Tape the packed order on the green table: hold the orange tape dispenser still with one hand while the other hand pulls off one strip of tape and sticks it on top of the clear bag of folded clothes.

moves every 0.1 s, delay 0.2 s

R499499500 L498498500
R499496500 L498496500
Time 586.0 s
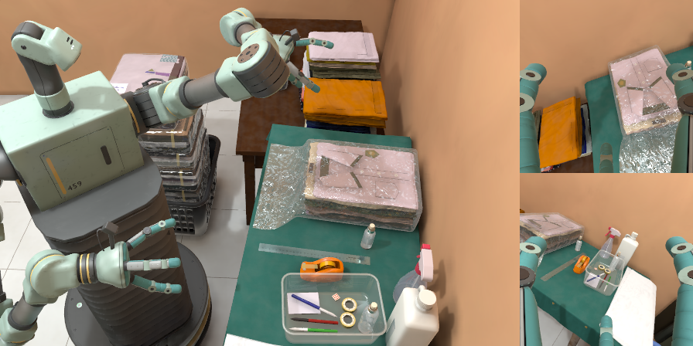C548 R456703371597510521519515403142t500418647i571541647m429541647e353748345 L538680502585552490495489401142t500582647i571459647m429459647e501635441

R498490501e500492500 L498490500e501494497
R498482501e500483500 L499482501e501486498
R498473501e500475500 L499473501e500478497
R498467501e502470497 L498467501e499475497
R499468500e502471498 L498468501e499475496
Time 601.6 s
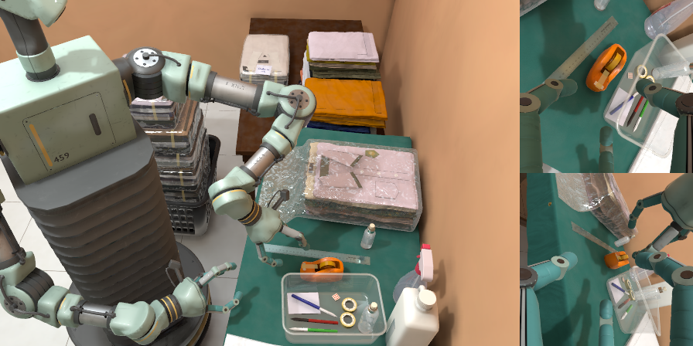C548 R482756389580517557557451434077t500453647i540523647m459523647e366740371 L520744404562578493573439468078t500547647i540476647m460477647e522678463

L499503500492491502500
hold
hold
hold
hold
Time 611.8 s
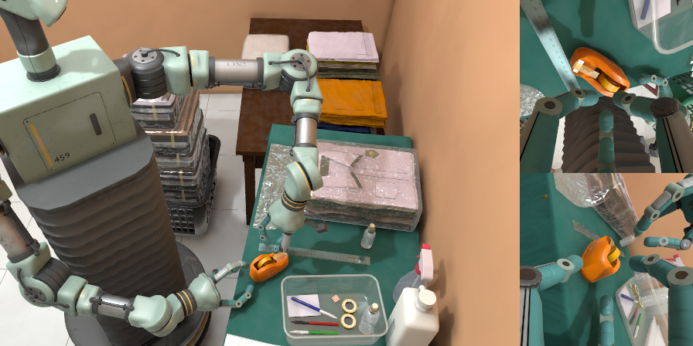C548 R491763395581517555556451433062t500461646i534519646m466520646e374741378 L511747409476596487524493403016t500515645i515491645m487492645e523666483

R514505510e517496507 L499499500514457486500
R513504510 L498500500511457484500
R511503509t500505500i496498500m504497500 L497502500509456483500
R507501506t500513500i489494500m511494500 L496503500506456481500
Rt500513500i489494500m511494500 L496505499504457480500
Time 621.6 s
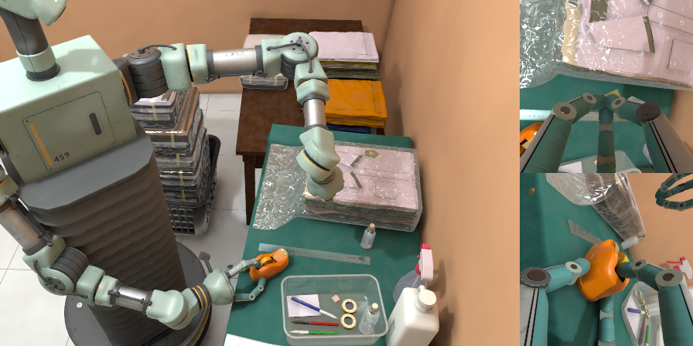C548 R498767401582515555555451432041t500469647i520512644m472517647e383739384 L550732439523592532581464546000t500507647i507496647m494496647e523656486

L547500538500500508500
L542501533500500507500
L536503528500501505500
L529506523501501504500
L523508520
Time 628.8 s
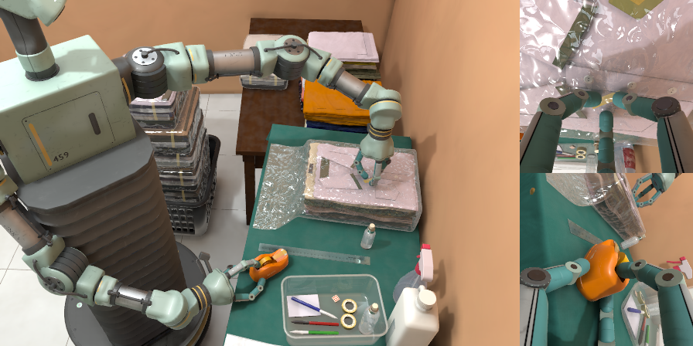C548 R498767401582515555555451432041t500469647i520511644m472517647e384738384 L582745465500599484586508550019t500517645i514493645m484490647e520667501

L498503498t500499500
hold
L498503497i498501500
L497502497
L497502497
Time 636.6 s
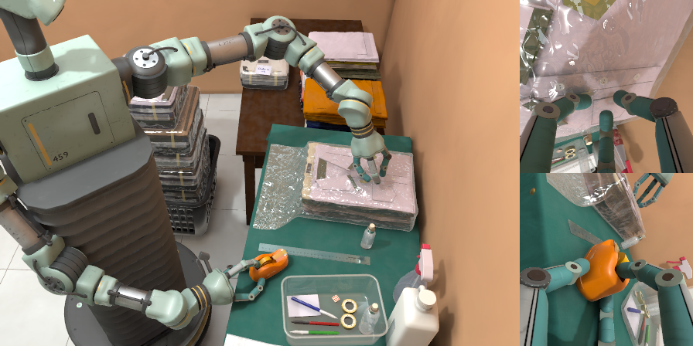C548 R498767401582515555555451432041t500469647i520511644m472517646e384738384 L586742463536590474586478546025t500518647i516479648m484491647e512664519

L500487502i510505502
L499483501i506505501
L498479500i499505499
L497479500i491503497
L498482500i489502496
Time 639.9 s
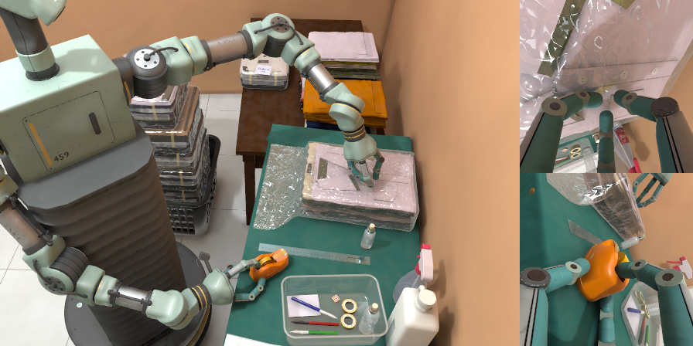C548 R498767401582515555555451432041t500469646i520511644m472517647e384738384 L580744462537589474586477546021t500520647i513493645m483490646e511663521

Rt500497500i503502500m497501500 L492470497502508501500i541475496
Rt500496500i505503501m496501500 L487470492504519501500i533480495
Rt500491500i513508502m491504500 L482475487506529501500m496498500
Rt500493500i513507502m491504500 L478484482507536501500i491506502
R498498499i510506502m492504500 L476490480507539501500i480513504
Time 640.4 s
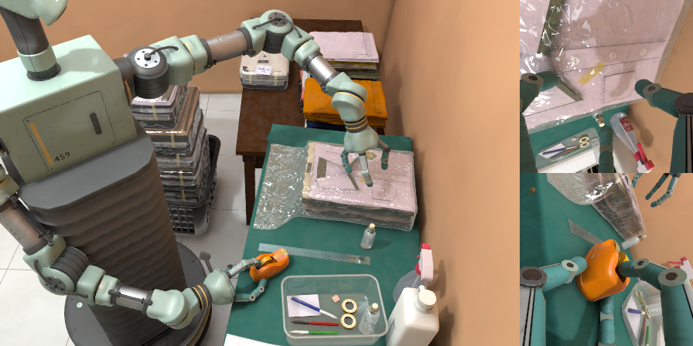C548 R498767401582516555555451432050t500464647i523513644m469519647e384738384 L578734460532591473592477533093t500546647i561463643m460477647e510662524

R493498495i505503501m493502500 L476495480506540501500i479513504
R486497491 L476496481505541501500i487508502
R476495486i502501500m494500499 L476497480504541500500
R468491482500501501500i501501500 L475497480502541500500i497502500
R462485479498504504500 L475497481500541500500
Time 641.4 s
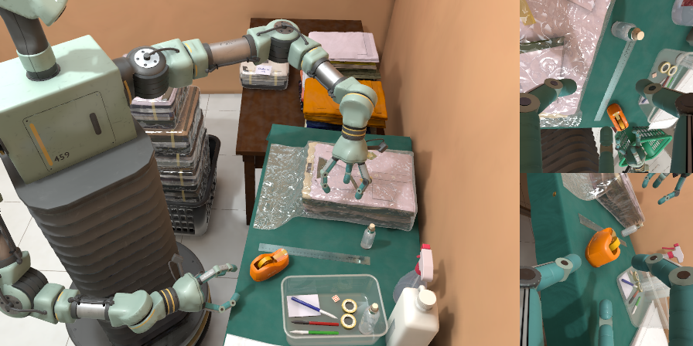C548 R479760390584526547554452430070t500458647i536521647m460522646e362741371 L557731442492594466563478425078t500547647i541476647m459477647e514664515

R468473488496509508500 L474507480491539500500
R477480491497507506500 L474509479490539500500e509505477
R487488494498504504500 L474511479488539499500
L475512479487539499500
L475515480485538499500
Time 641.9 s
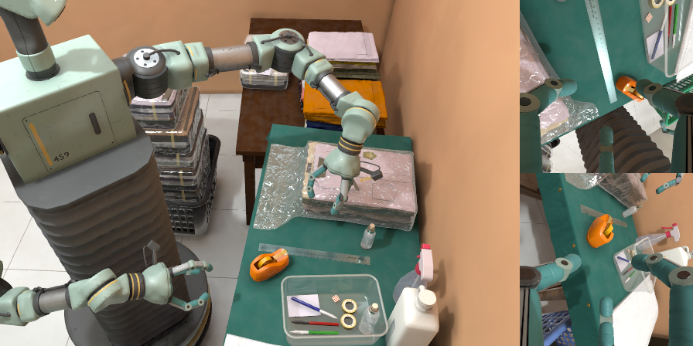C548 R465748384586540533550454426067t500458647i536521647m464521647e346738364 L546735434472590465512467406078t500547647i541476647m459477647e517666508

L475517480484537499500
R498499501 L476520481482536499500
L477522482480536500500
L478523483479535500500
L479523483479534500500
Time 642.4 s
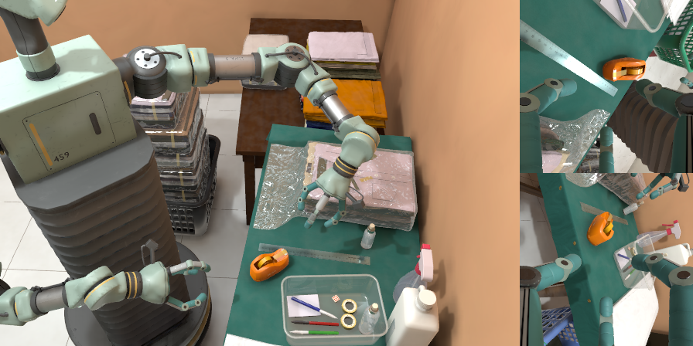C548 R464748384585541532550455426067t500458647i536521647m464521647e345738363 L536742424454582466462447424078t500547647i541476647m459477647e520671498

L482520485482529500500
L485516488486524500500
L490509493491515500500
L494504497
hold
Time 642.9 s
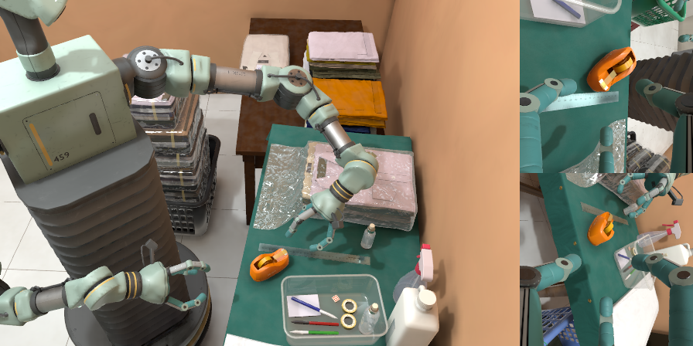C548 R464748384585541532550455426067t500458647i536521647m464521647e345738363 L528751418438572469437431465078t500547647i541476647m459477647e521680486

hold
hold
L494500498500500500500t500498500i498501500m502501500
L488501494499500501500t500497500i496502500m504502500
L478504490498500503500t500492499i491505499m510505499
R499498500 L471506486498500504500t500498500i497502500m503501500
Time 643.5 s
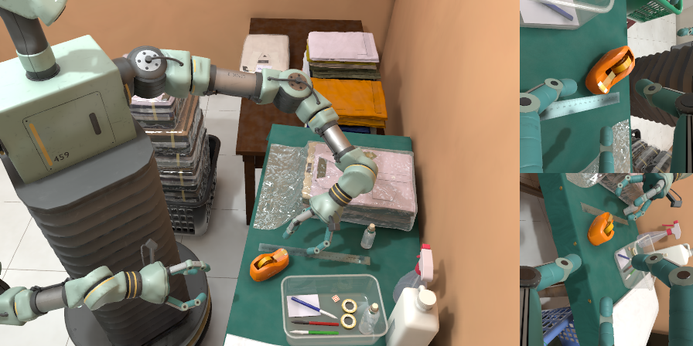C548 R464748384585541532550455426067t500458647i536521647m464521647e345738364 L527752417437572470436430469076t500546647i540477647m460477647e521681484

L466509484498500505500t500501500i501500500m499499500
L465511482498500505500t500501500i501499500m498499500
L470513485498500504500m499500500
L475515488498500503500t500499500
L482516491
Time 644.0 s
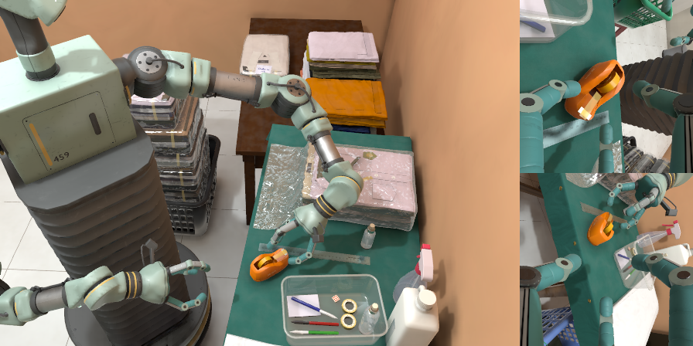C548 R464748384585541532550455426067t500458647i536521647m464521647e345738363 L514756410433567468440425471069t500543646i536479646m464479646e520685484

L486518493499499501500
L490516495
L492514497
L495508498500500500500
hold
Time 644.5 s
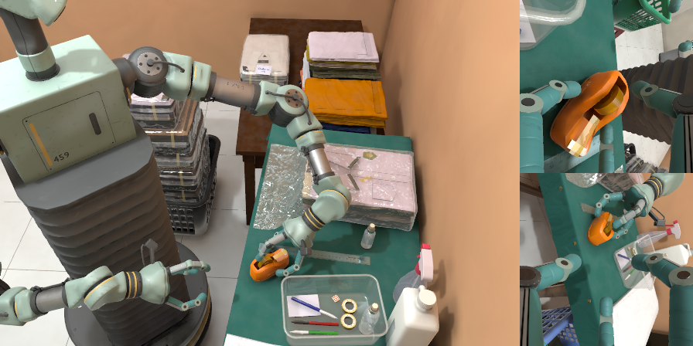C548 R464748384585541532550455426067t500458647i536521647m464521647e345738363 L508764407431564466442423472068t500542646i536479646m464479646e518691481

hold
Lt500496500i497502500m503502500
Lt500488500i490506500m510506500
Lm510506500
Lt500496500i497502500m504502500
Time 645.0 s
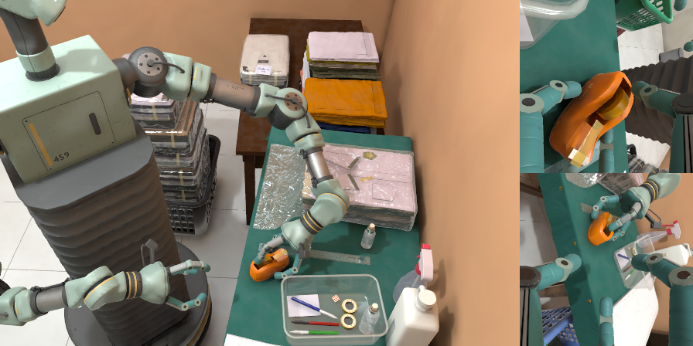C548 R464747384585541532550455426067t500458647i536521647m464521647e345738363 L507766406431564466442423472065t500540646i535480646m465480647e518693480

Lt500500499i497502499m505502498
Lt500494497i490505496m511506496
Lt500489496i484509494m516509494
L499498501
Li485507495
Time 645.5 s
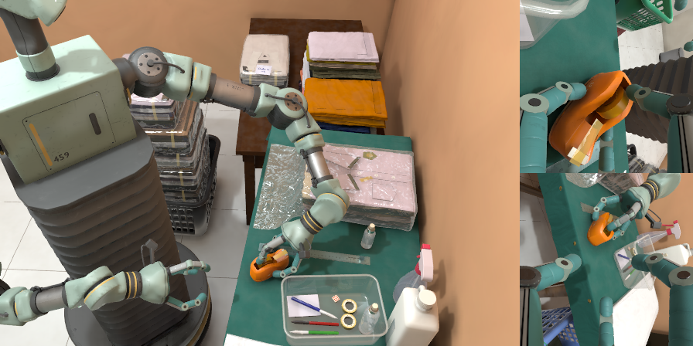C548 R464748384585541532550455426067t500458647i536521647m464521647e345738363 L507766406431564466442423472054t500534646i531483646m469482646e518693480

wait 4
L499498500
hold
hold
L500490500500499500500
L500484501500496500500
L502481503500487500500
L502485506500479500500e501487534
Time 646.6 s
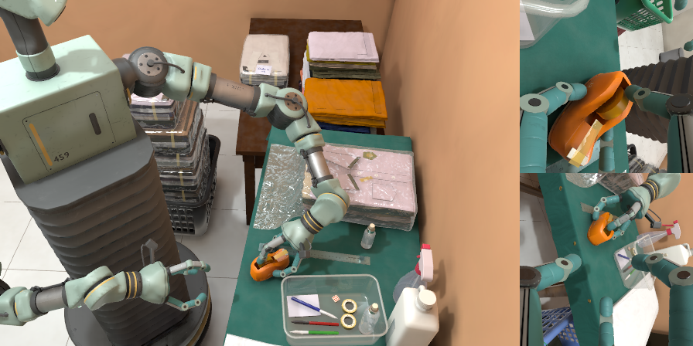C548 R464748384585541532550455426067t500458647i536521647m464521647e345738363 L507766406431564466442423472053t500533645i530483646m469483646e518692480

L504490508500473500500
L504494508500471500500
L505496507500470500500
L504497506500470500500
L504497506499470500500
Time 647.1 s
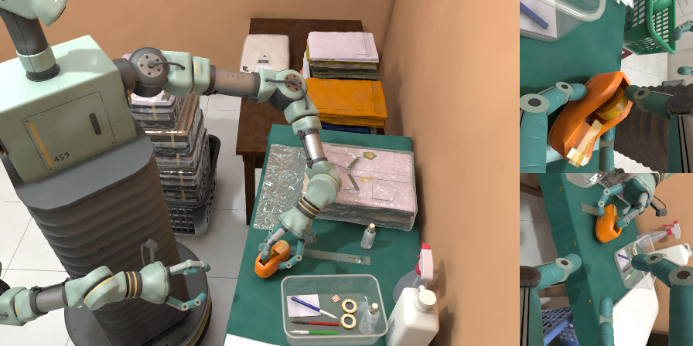C548 R464747384585541532550455426067t500458647i536521647m464521647e345738363 L509761408444564448453424456053t500533645i530483646m469482646e518687494

L504497506499471500500
L505497507500471499500
L504497506500472499500
L503497505500477499500
L502497502500484500500t500492498i484507495
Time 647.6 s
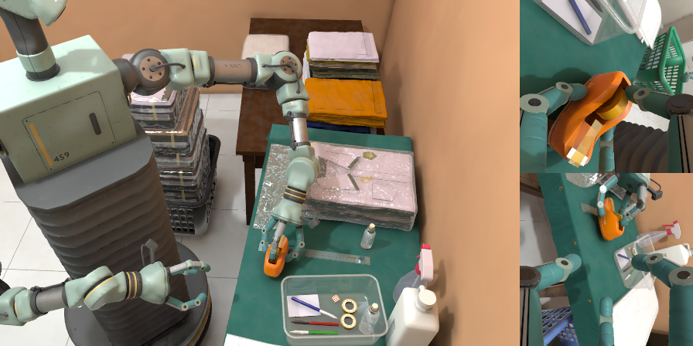C548 R464747384585541532550455426067t500458647i536521647m464521647e345738363 L512760410472564429477423440053t500533645i530483646m469482646e515682508

L500497500500489500500
L499497500500491500500
L499497501499492500500
L499496501500492500500
L500497502500490500500
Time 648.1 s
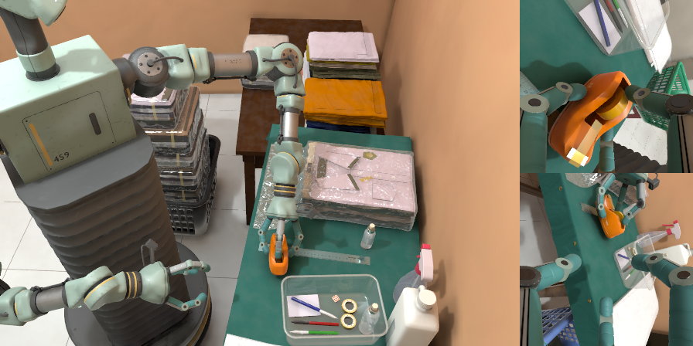C548 R464748384585541532550455426067t500458647i536521647m464521647e345738363 L514760411491564424493423436053t500533646i530483646m469483646e516676509

L503497503500484500500
L505498504500477500500
L507498504501472500500m516507495e503500491
L508498502501470499500e501511491
L510499501501470500500e500516493
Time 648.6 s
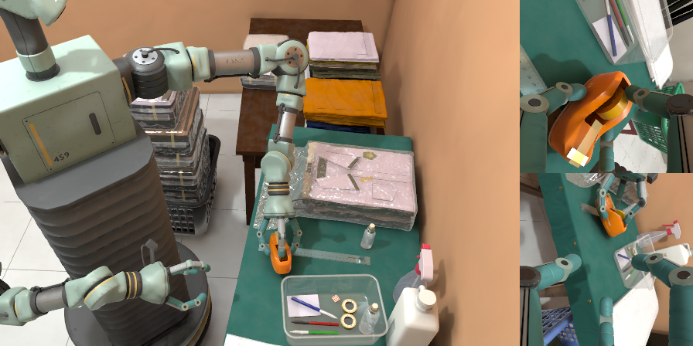C548 R464748384585541532550455426067t500458647i536521647m464521647e345738363 L516760411506563423506423437053t500533646i530483646m469483646e519669503

L512499499501470500500e501518487
L514499497501470500500e502519480
L515499494500470500500e504517473
L517499492500471499500
L520498490500471499500
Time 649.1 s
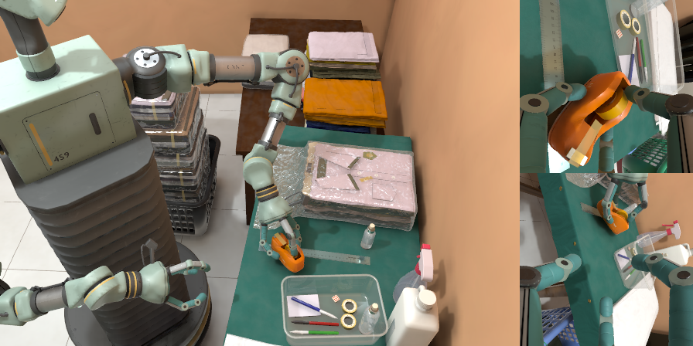C548 R464747384585541532550455426067t500458647i536521647m464521647e345738363 L522760412539565434533424445053t500532646i530483646m469482646e519675499

L523498488500471499500
L525499487500471499500
L527500485500471499500
L527499484500471500500
L526500484500472500500
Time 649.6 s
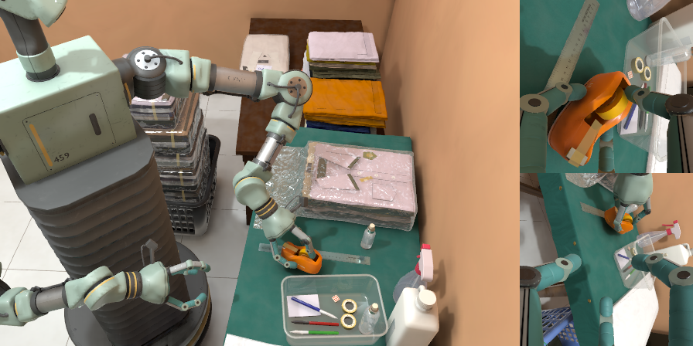C548 R464747383585541532550455426067t500458647i536521647m464521647e345739363 L532761408563564457553424464053t500532646i530482646m469482646e521682484

L523501485500475500500i483506494
L517504489501481499500
L510507494500488500500
L504509498
L501509500500498500500e497504491
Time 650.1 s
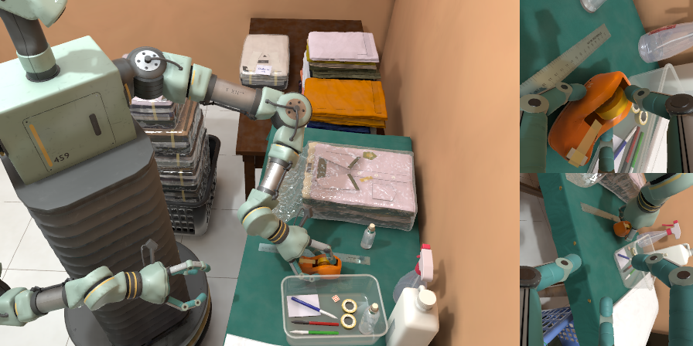C548 R464748383585541532550455426067t500458647i536521647m464521647e345739363 L544762402575564485563424487053t500532646i530482646m469482646e520687468

Le498502493
hold
L498499500
hold
hold
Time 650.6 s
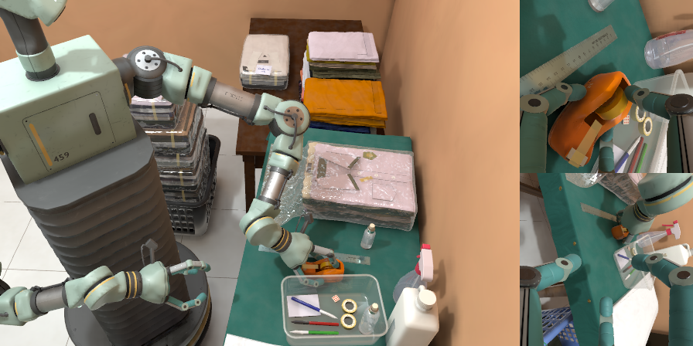C548 R464747384585541532550455426067t500458647i536521647m464521647e345738364 L545766402576564489564424490053t500532646i530482646m469482646e519689464

hold
Lt500493498i485506495m516507495
Lt500497499i493503498m508503498
Lt500501500i500500501m500500501
Lt500501500i501499500m499499500
Lt500502500i502498500m498499500
Lt500503500i503498500m497498500
Lt500506500i504497500m496497500
Lt500506501
Li502499500m499499500
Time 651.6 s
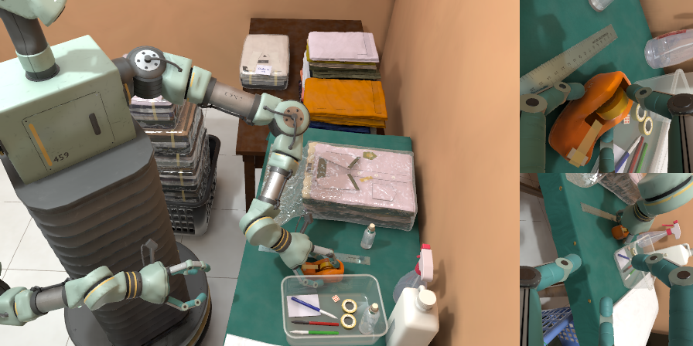C548 R464748384585541532550455426067t500458647i536521647m464521647e345738363 L545766402576565489564424490059t500535646i533481646m466481647e519689464

hold
Lt500501500i501500500
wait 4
L499495500
L498489500
L496479500
L494471501t500501500m499499500
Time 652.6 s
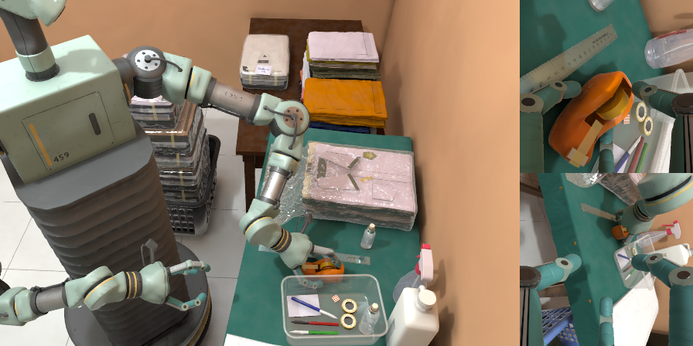C548 R464748384585541532550455426067t500458647i536521647m464521647e345738363 L545766402575565489564424490068t500542647i536479646m464479647e519689464

L492465501500501500500t500509500i508495500m491495500
L489462501500502501500t500513500i512493500m486492500
L486457500500503502500i510494500m485492499
L482451500501504503500e507474508
L480447500501505503500m493497499e506472506
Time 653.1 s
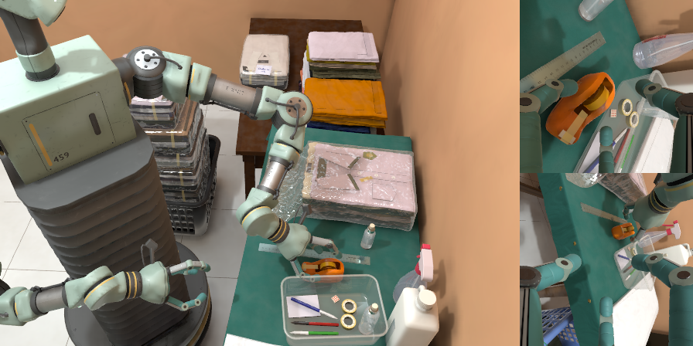C548 R464747384585541532550455426067t500458647i536521647m464521647e345738363 L543755402575565488564424490082t500549647i542476646m457475647e521684468

L478446501501505503500m499500500
L479451502501505503500m503502500
L481457501501505503500m505502501
L485467501501504503500
L489475500
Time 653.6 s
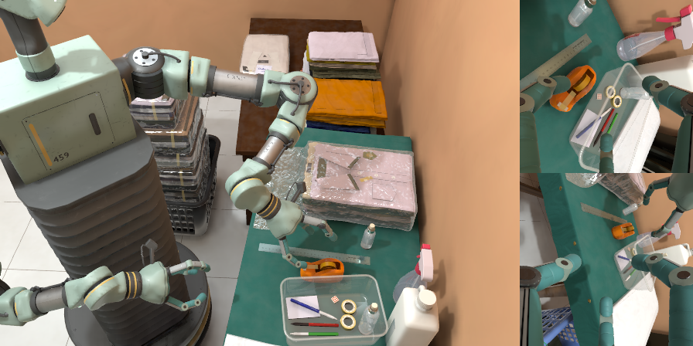C548 R464747383585541532550455426067t500458647i536521647m464521647e345738363 L534733402571568483567427484096t500555647i547473646m449471646e523673472

L492484501
hold
hold
L498498500500501500500
hold
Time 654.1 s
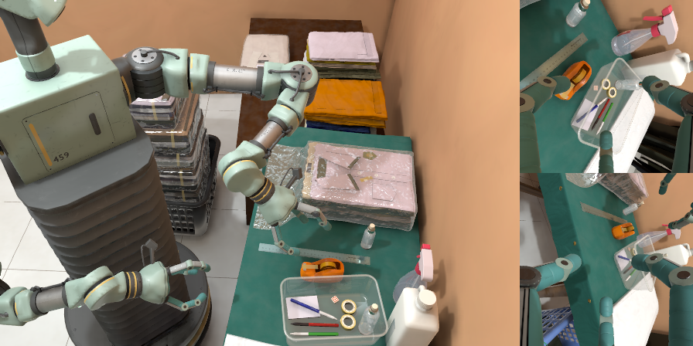C548 R464748384585541532550455426067t500458647i536521647m464521647e345738363 L530724402568571481568429481094t500555647i547473646m452472647e524668473

hold
hold
hold
hold
hold
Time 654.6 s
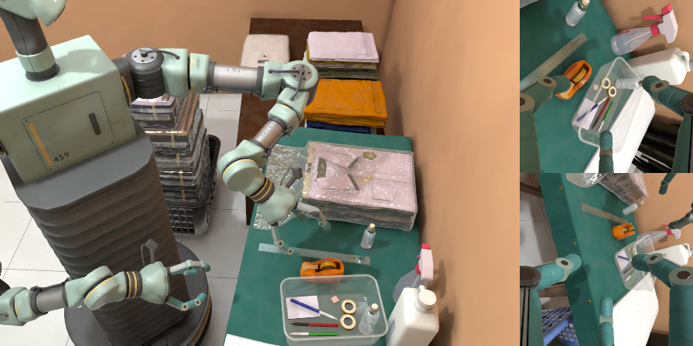C548 R464747384585541532550455426067t500458647i536521647m464521647e345738363 L530723402568571480568429481094t500555647i547473646m452472647e524668473

hold
hold
hold
hold
L499498500
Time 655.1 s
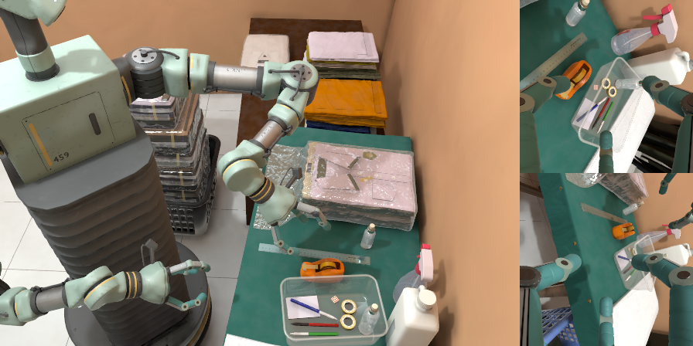C548 R464748384585541532550455426067t500458647i536521647m464521647e345738363 L530723402568571481568429481094t500555647i547473646m452472647e524668473

done
